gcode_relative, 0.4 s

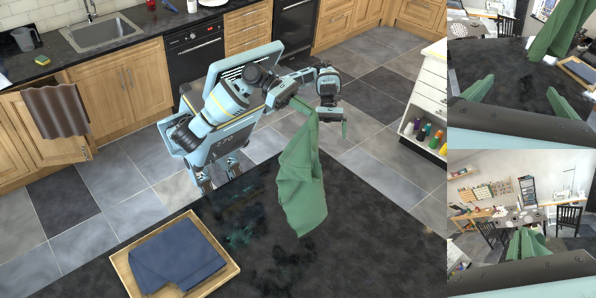R 598 -75 1552, 95 22 -21, 22 -97 0, 3. L 462 244 1186, 67 -61 -43, -67 -74 2, 110. Base. Camera 1164 -764 2229, -60 40 -69, 59 81 -4

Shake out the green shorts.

T1 G91 G1 X11.1 Y-1.1 Z37.4 A1.1 B-5.2 C1.1 S1.5
T2 G91 G1 X2.4 Y-1.1 Z3.5 A-2.0 B-3.5 C-3.5 S110.0
